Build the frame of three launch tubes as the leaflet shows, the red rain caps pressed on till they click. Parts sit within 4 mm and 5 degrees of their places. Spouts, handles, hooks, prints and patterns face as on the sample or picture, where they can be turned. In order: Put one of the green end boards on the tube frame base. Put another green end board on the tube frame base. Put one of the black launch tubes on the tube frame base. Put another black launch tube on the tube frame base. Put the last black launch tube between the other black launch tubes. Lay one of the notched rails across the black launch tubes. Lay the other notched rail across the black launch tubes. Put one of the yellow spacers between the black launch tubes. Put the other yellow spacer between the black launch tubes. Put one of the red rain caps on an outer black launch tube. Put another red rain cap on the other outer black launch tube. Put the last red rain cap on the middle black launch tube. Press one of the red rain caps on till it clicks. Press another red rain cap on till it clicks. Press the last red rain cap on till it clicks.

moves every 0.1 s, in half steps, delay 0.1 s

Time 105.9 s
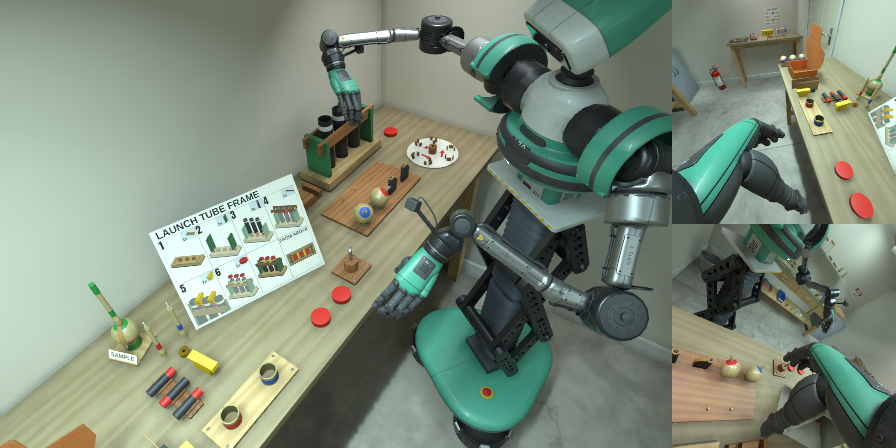C544 R498683556492598485551491414095t515492624i521602625m504602625r487603621l472602604e567640594 L515703403457585529549496587095t515508624i521399626m504398626r487397622l472398603e621691374

B531542470
B534545467
B537548464
B539551462
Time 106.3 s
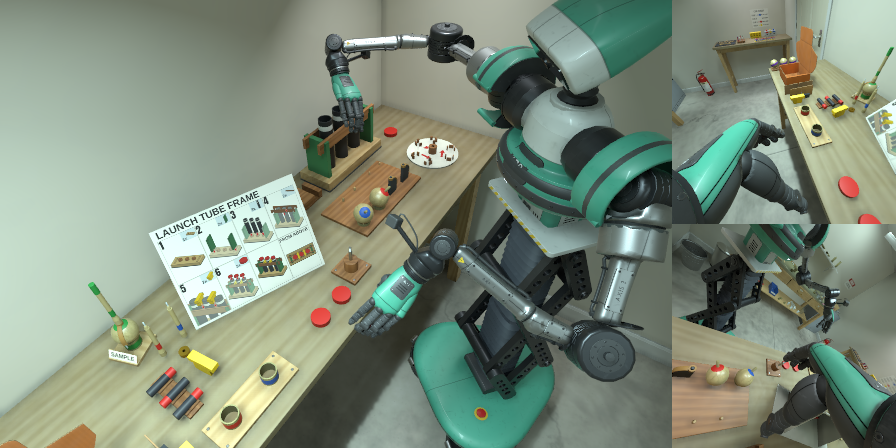C544 R499683546490598486543491410095t515492624i521602625m504602625r487603621l472602604e571640578 L503703392459585533557496582095t515508624i521399626m504398626r487397622l472398603e606691355

B541554460
B543557458
B544559457
B545560456
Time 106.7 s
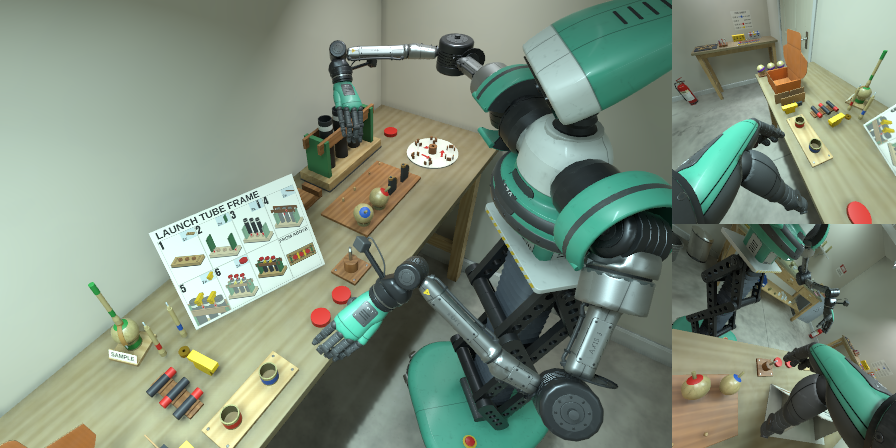C544 R499683533489598487532491406095t515492624i521602625m504602625r487603621l472602604e574640557 L484703379464585537566496575095t515508624i521399626m504398626r487397622l472398603e583691331

B546560455
B547561454
B547562455
B547562455
